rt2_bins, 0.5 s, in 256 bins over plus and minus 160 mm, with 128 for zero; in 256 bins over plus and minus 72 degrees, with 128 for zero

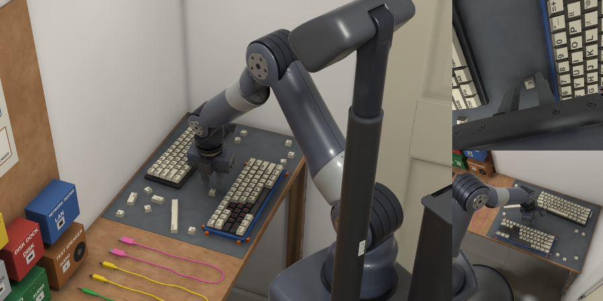R 555 58 27, 8 -11 -99, -79 -61 0, 28. Base. Camera -745 835 1252, 68 -43 -59, -54 -84 -2

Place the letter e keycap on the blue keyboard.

0 128 128 124 128 128 129 231 128 128 128
